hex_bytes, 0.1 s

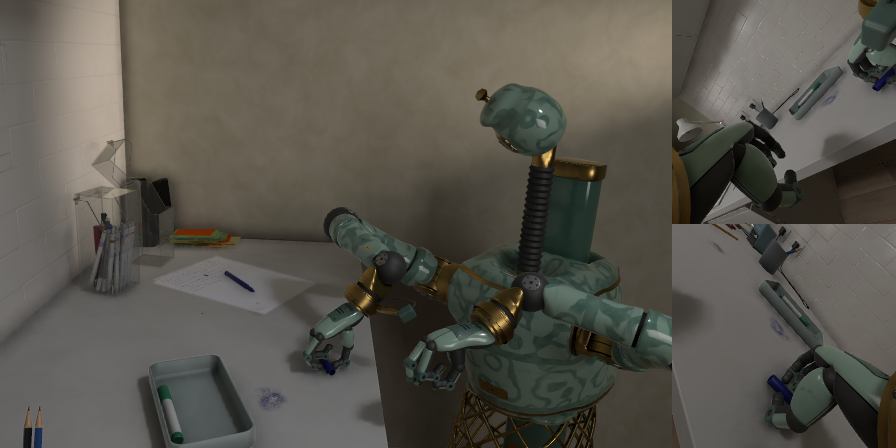R 8 502 904, -9 99 -4, -91 -10 -40, 7, tips 15 25 91, 15 53 92, 6 36 62. L 146 439 750, -31 94 -14, 86 34 37, 10, tips 14 -23 91, 15 -56 91, 5 -36 62. Camera 502, 1 27 96, 100 -5 0

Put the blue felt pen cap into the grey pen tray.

800800800800800800F4A8048118028067EF801800800800800800800800800800DE5800800800800800800800800800
